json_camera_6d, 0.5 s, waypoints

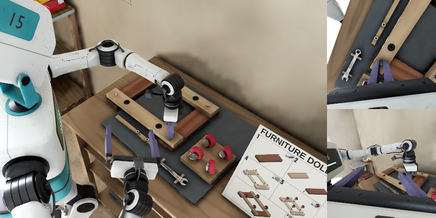R -107 75 1059, -15 -67 73, 94 12 31, 128. L 28 94 1298, -1 69 72, 10 -72 69, 12. Base. Camera 1076, 1 -69 -73
{"right": {"position": [-0.107, 0.075, 1.059], "rotation": [0.289, -0.734, -0.614, 0.945, 0.116, 0.306], "gripper": 0.128}, "left": {"position": [0.028, 0.094, 1.298], "rotation": [-0.995, -0.079, 0.058, 0.097, -0.720, 0.687], "gripper": 0.012}, "base": [0.000, 0.000, 0.000]}

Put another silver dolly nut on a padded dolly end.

{"right": {"position": [-0.106, 0.075, 1.059], "rotation": [0.290, -0.734, -0.614, 0.945, 0.117, 0.306], "gripper": 0.128}, "left": {"position": [0.029, 0.094, 1.299], "rotation": [-0.887, -0.340, 0.312, 0.461, -0.641, 0.613], "gripper": 0.027}, "base": [0.000, 0.000, 0.000]}
